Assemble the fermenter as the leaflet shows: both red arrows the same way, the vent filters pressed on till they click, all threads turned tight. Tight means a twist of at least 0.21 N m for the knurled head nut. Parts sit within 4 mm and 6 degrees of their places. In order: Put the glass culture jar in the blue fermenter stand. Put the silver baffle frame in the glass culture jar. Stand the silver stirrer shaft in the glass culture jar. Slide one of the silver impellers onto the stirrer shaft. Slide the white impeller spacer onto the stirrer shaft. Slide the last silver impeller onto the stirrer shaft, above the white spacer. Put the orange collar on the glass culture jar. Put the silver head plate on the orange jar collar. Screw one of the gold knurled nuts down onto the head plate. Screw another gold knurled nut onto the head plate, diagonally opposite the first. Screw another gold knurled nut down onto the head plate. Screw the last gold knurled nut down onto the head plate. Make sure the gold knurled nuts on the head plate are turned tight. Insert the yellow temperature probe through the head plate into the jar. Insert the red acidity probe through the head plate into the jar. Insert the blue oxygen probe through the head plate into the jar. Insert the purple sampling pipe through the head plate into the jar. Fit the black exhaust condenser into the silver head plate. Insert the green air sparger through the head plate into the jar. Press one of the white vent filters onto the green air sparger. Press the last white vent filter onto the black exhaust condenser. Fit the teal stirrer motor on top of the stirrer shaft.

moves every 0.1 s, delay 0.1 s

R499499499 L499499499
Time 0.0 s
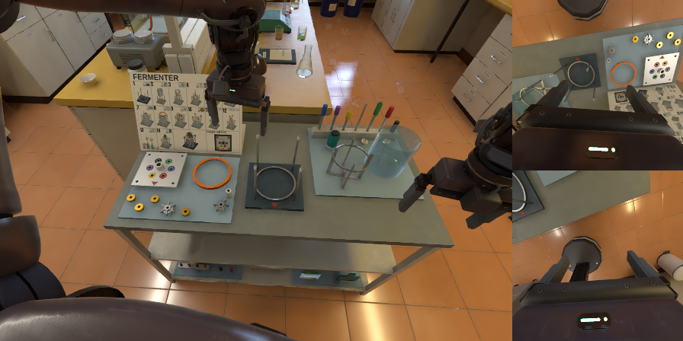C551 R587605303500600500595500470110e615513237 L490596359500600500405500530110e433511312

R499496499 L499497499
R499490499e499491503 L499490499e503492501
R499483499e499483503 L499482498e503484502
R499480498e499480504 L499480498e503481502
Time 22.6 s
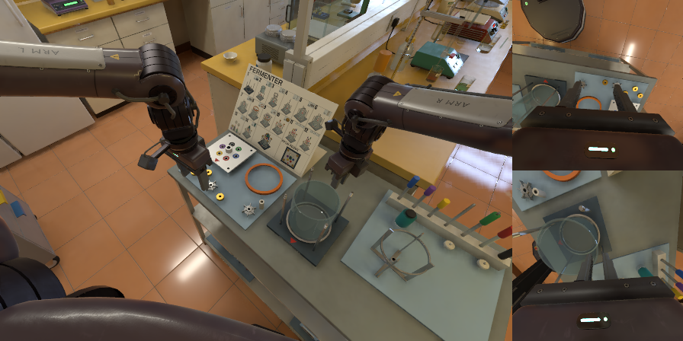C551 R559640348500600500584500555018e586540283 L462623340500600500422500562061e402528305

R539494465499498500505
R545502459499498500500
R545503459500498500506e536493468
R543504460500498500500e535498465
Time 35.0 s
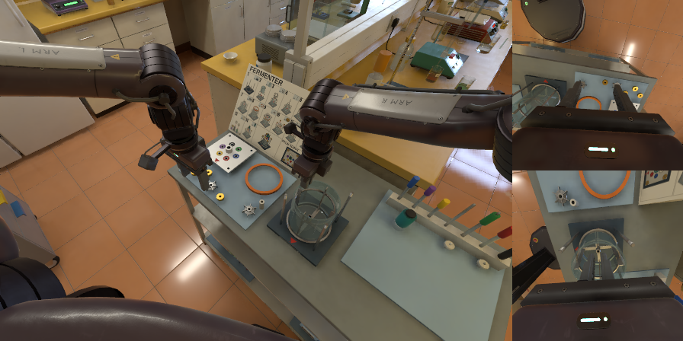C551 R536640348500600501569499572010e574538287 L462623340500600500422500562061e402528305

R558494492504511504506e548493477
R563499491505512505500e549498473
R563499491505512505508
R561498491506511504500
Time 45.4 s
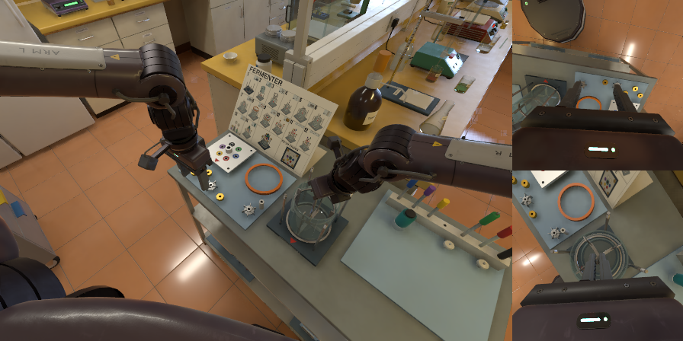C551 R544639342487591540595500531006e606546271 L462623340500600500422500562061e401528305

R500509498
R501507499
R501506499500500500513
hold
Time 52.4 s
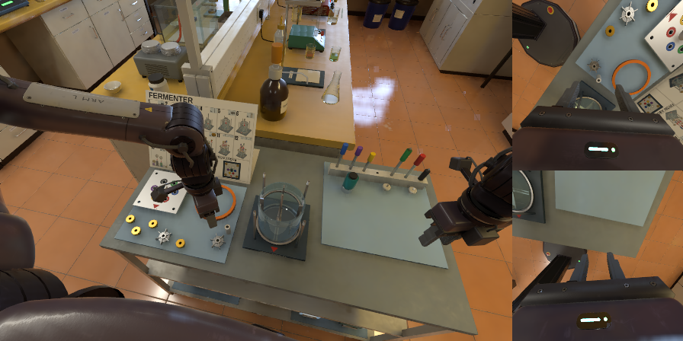C551 R595624298500600500600500506034e625534234 L469647327499600500464500593068e405541312

L501555495500505499500
L500546498
L500534499
L499522499e502518500
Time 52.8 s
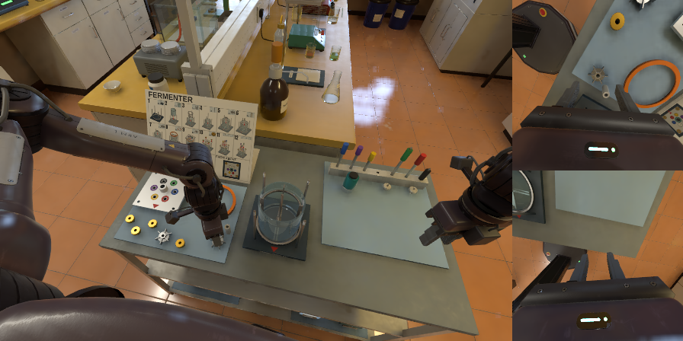C551 R594623298500600500600500506034e625534234 L470669324500600500471500596068e410554316

L499511499e498513498
hold
hold
hold
L499506500
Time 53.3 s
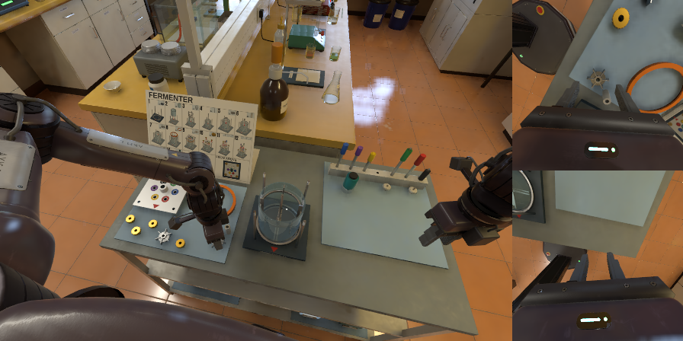C551 R594623298500600500600500506034e625534234 L470674325500600500470500596068e411560316

L498514500
L498519499
L500519499
L500516500
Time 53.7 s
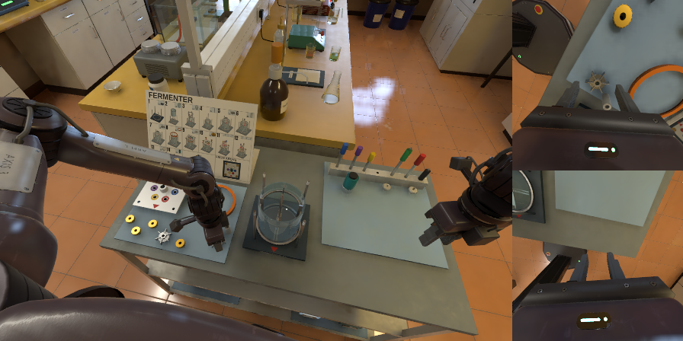C551 R594623298500600500600500506034e625534234 L469680325500600500470500596068e412563316

L499512500
L500506499
L500501499
hold
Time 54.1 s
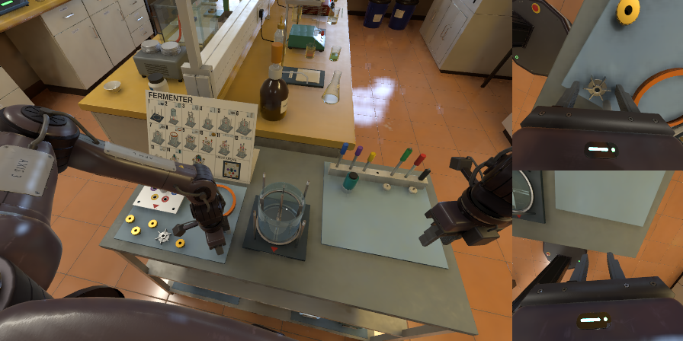C551 R594623298500600500600500506034e625534234 L470685325500600500470500596068e414566317

L499499499501500500460
L499499499500500500460
L499499499500500500460
hold
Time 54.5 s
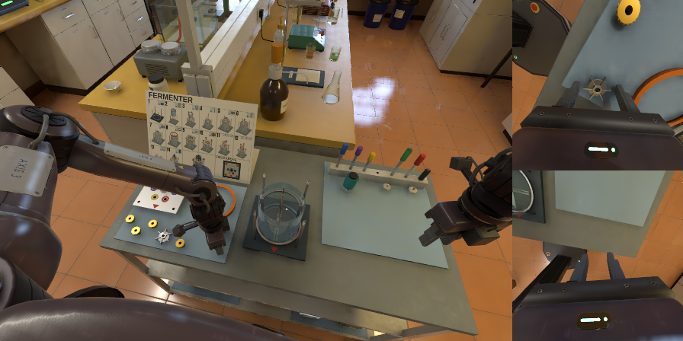C551 R594623298500600500600500506034e625534234 L469685325500600500470500596068e414566317

hold
L500500499500500500460
L500500499500500500490
L500500499500500500490
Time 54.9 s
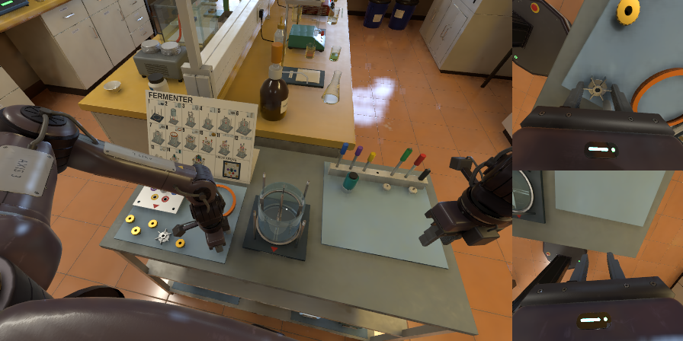C551 R594623298500600500600500506034e625534234 L469685325500600500470500596051e414566317

L500500499500500500490
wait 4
L500490499
L500480499
L500472500e496484500
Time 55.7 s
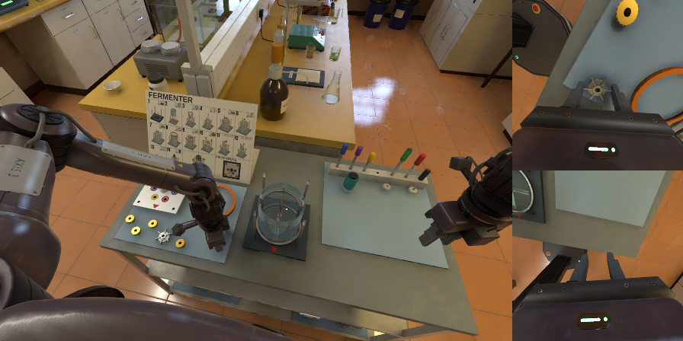C551 R594623298500600500600500506034e625534234 L470682325500600500470500596051e413565317

L499468499
L499462499
L500456499
L505448501
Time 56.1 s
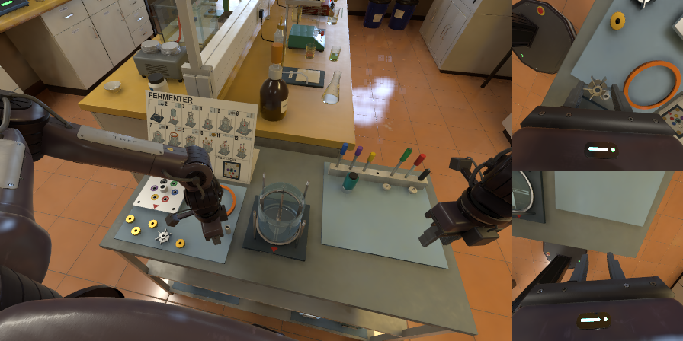C551 R594624298500600500600500506034e625534234 L470667325500600501470500596051e409558315

Re499500503 L512445503e503476502
L525450507e517476510
L538456511
L546462513e544477519
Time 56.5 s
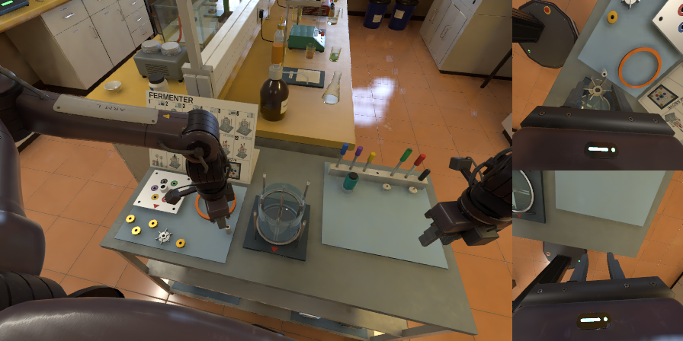C551 R595623298500600500600500506034e625534234 L476647327500600501470499595051e409548316

L549466513e551468516
L549466513e550466510
L548466513e548474506
L547467513e548474501
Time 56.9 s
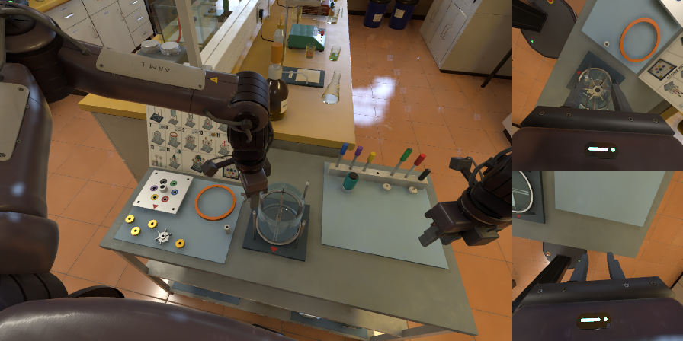C551 R594624298500600500600500506034e624534234 L499629333499600500470500595051e428535321

L545471513e546480499
L534485510e536494500
L522502506e525503501
L509512503
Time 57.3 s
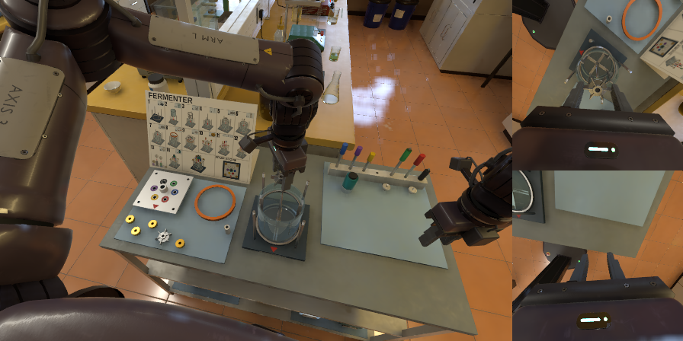C551 R594624298500600500600500506034e624534234 L517620338499600500470500596051e447527322

L501514500
L498509499
hold
L498499499
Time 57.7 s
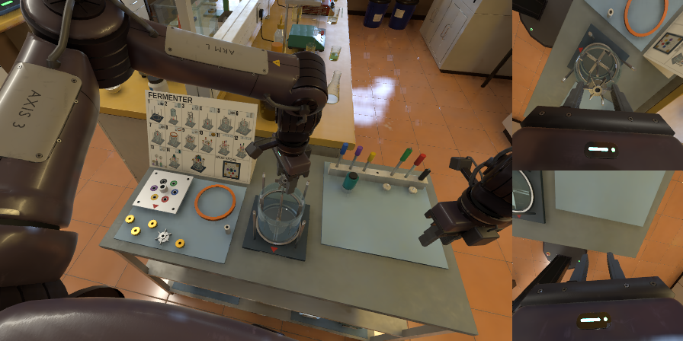C551 R594623298500600500600500506034e624534234 L519625339500600500470500596051e451530322

hold
hold
hold
hold
L497499500
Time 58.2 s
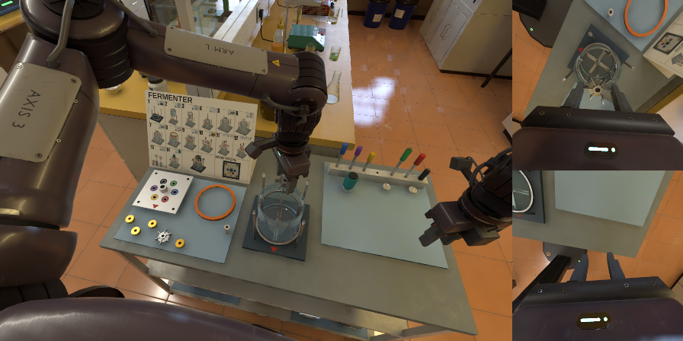C551 R594623298500600500600500506034e624534234 L519625339500600500470500596051e450530322

hold
hold
L499500499
hold
L499503499
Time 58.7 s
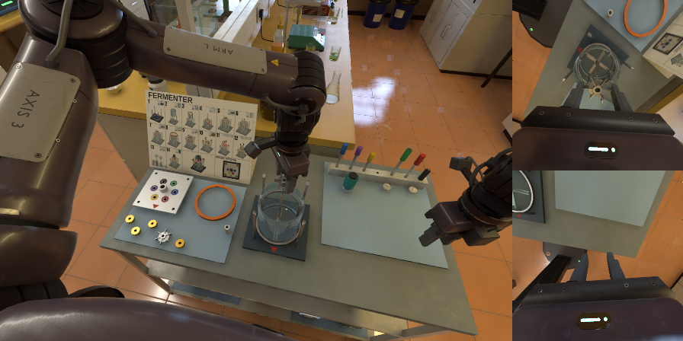C551 R594623298500600500600500506034e624534234 L518625339500600500470500596051e450530322

L498510499
L498516499
L499519498
L499518498
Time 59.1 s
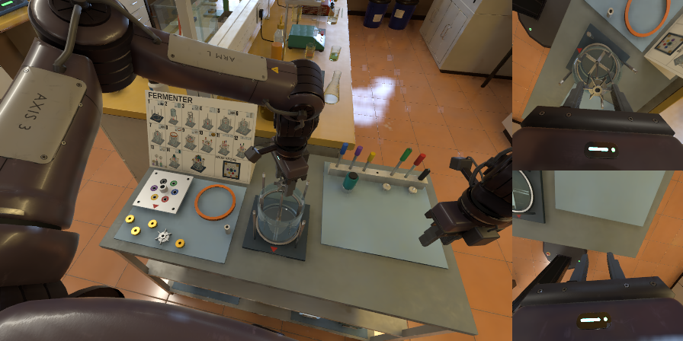C551 R594623298500600500600500506034e624534234 L518628339500600500470500595051e451532323

L499514499
L498509499
L498504499
hold
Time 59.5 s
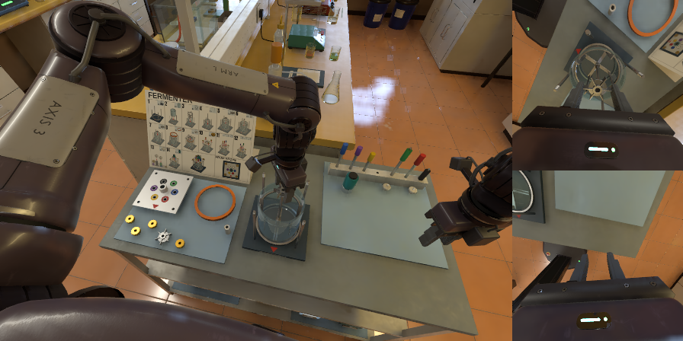C551 R594623298500600500600500506034e624534234 L518636339500600500470500596051e452536324

hold
hold
L499501499
L499503499
L499505499
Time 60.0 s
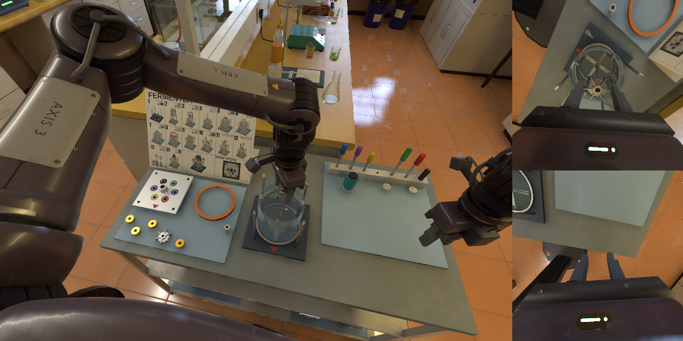C551 R594623298500600500600500506034e624534234 L518637339500600500470500595051e452536324

L499504499
L498504499
L498504499
hold
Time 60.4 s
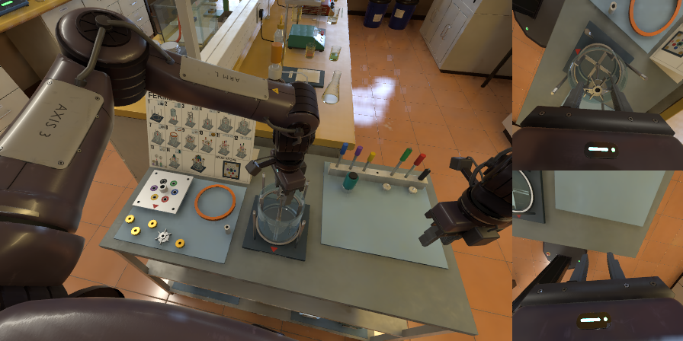C551 R594623298500600500600500506034e624534234 L518639339500600500470500596051e452538324

L499500499
hold
hold
L499507499e505502500
L499515499
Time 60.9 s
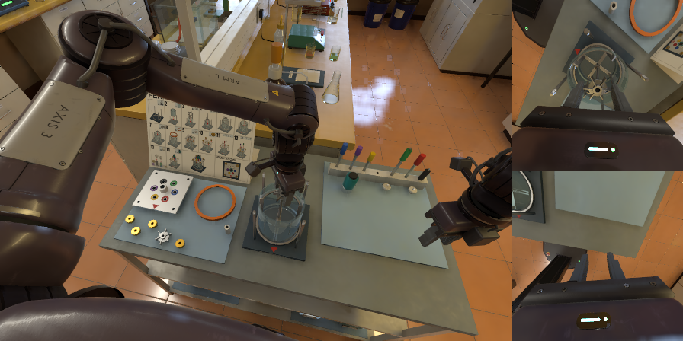C551 R594623298500600500600500506034e624534234 L518640339500600500470500595051e452538324

L499519499
L498521500
L498523499
L499522499
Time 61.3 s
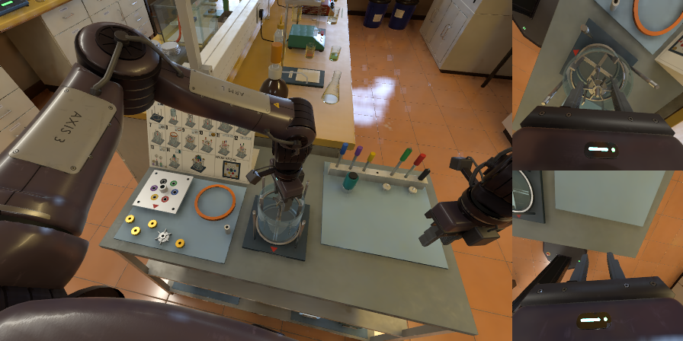C551 R594623298500600500600500506034e624534234 L518648339500600500470500595051e454542325

L499519499
L499515499
L498511500
L498508499500500500510
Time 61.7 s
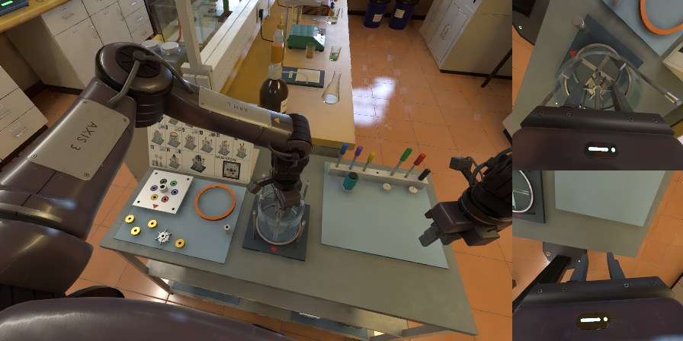C551 R594623298500600500600500506034e624534234 L518657339500600500470500595051e456548325

L499503499500500500509
L499500499
hold
hold
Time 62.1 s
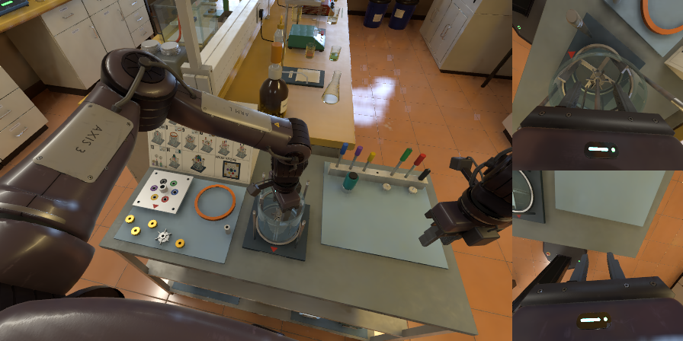C551 R594623298500600500600500506034e624534234 L518659339500600500470500595061e457550325

hold
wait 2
L499490499e503493499
L499479499
L498468499
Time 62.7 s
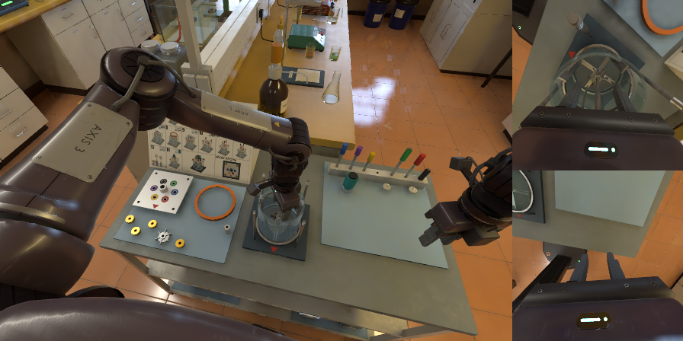C551 R594624298500600500600500506034e624534234 L518658339500600500470500596060e457548325

L496460499500500500497
L489453498
L478454496e474473496
L461470494e463480495
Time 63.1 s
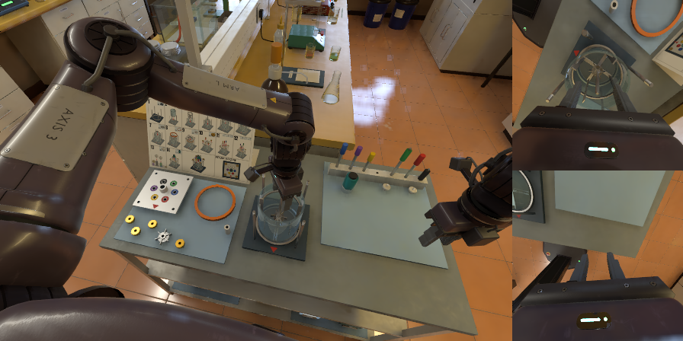C551 R594624298500600500600500506034e624534234 L516641339500600501470499596060e450539324

L447489492e453489493
L442503491
L443510492499500500480
L450523493
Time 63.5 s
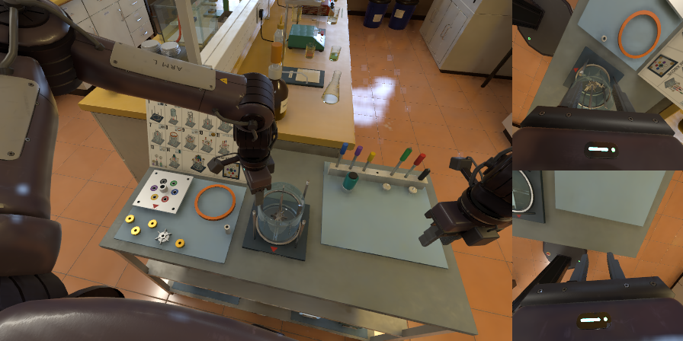C551 R594624298500600500600500506034e624534234 L499633336500600501470499596057e430533321

L459536493500499500495
L473546495
L485551497e494539503
L493548499e500539504
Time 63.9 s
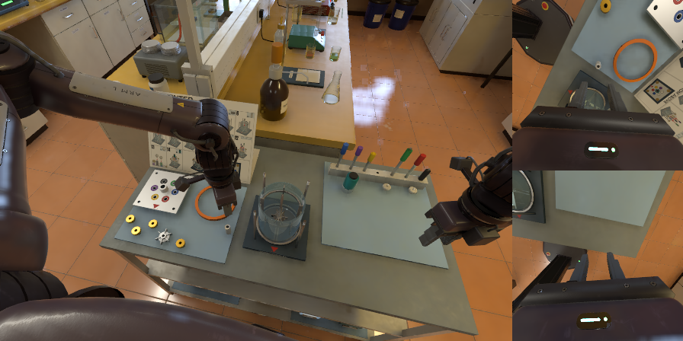C551 R595623298500600500600500506034e625534234 L479649334501600500470500595038e417541319

L498541499
L500529499
L500518499
L500508499
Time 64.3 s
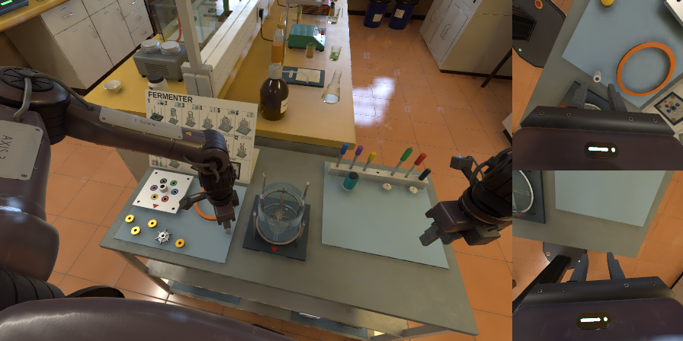C551 R594623298500600500600500506034e625534234 L477667333500600500470500595038e418553320

L499502499
hold
hold
hold
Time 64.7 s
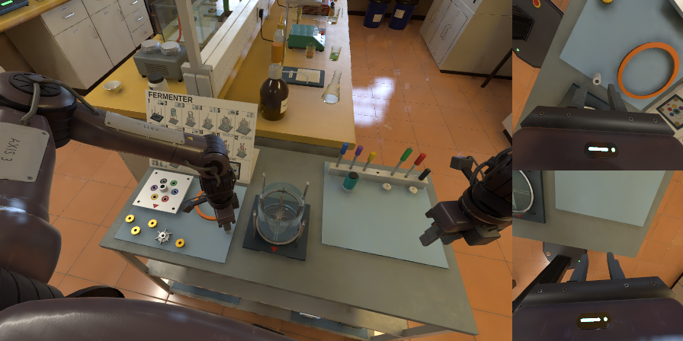C551 R594623298500600500600500506034e625534234 L477669334500600500470500595038e418555320

hold
L501499499
L501499498
hold
hold
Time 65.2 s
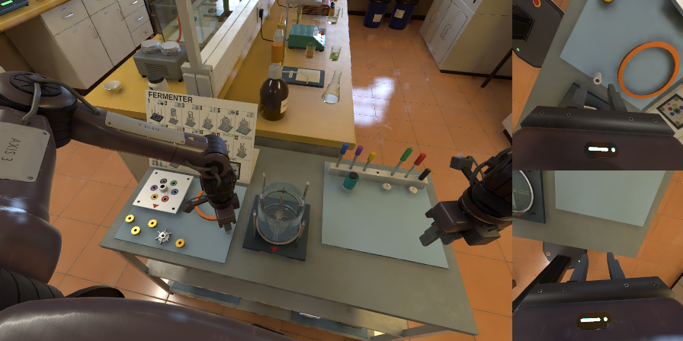C551 R594623298500600500600500506034e625534234 L477669333500600500470500595038e419555320

hold
L500506500
L500513500
L499516499
L499516499e503518499
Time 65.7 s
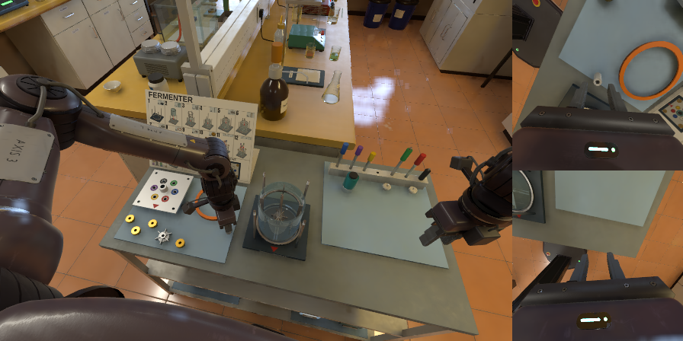C551 R594623298500600500600500506034e625534234 L477671333500600500470500595038e420557321

L500514499
L499511499
L499506499
hold
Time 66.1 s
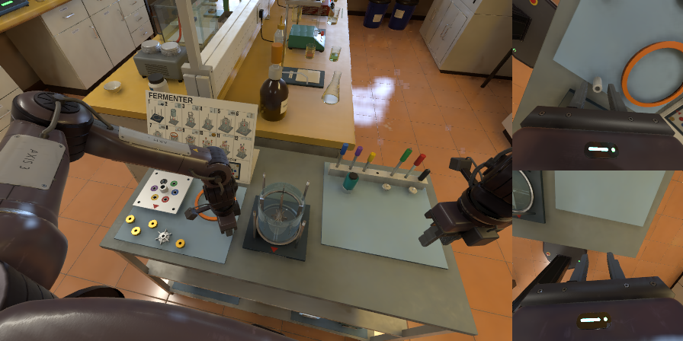C551 R594624298500600500600500506034e625534234 L477679333500600500470500595038e420563320

hold
L500499500500500500462
hold
hold
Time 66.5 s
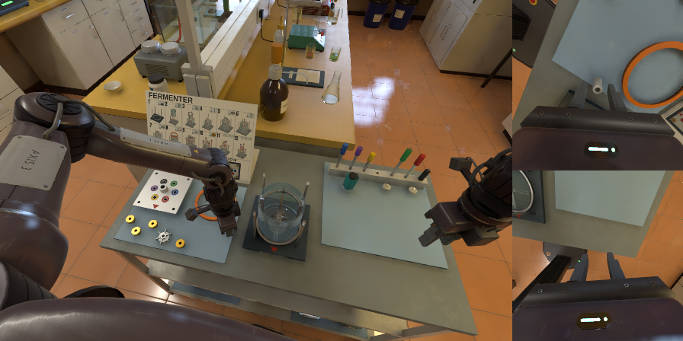C551 R594624298500600500600500506034e625534234 L477680333500600500470500595038e421563320

hold
hold
hold
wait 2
L499489499
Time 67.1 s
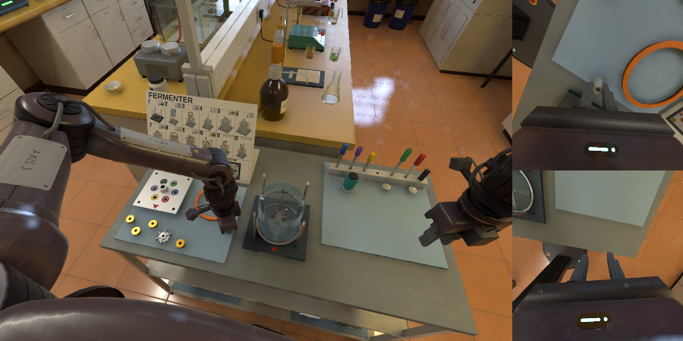C551 R594624298500600500600500506034e625534234 L477680333500600500470500595016e421563320

L499476499
L500463499
L502453499e493475499
L512446500
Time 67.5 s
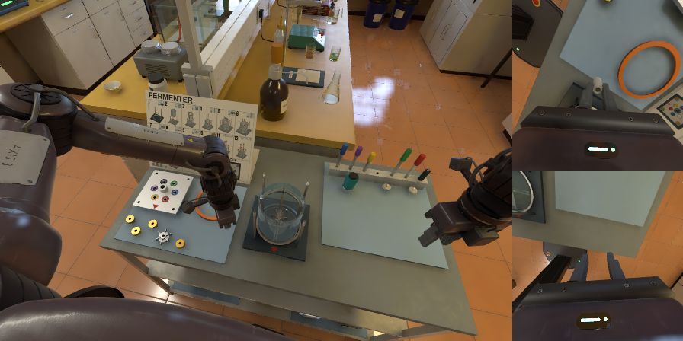C551 R594624298500600500600500506034e625534234 L478667333500600500470500595016e417558319

L523445502
L535449504
L543453505e537473511
L546455505e543467509
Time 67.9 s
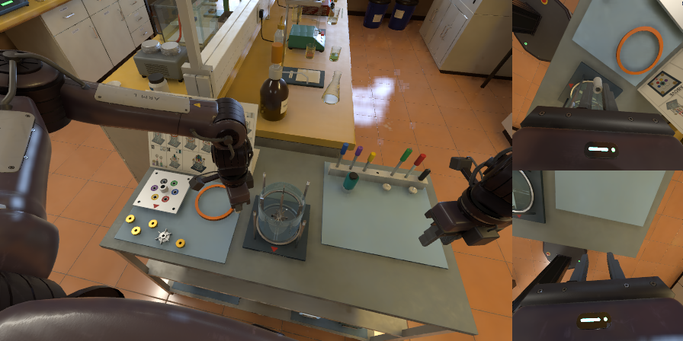C551 R595623298500600500600500506034e625534234 L490644335500600500470500595016e421548321

L546456505e545464504
L545456505e545466500
L542459505e544469496
L533475503e536481496
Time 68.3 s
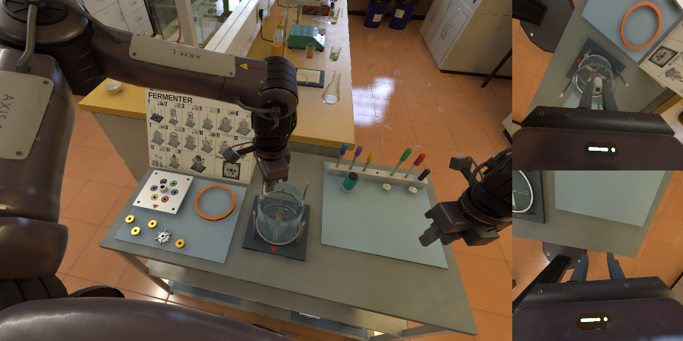C551 R594624298500600500600500506034e624534234 L510624338500600500470500595016e439532323

L523493502
L511507502
L502514501
L498510500
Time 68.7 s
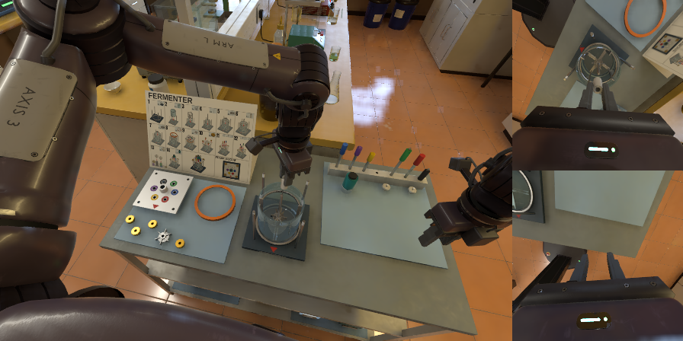C551 R594624298500600500600500506034e624534234 L519623339500600500470500595016e450528322

hold
hold
hold
L499506500
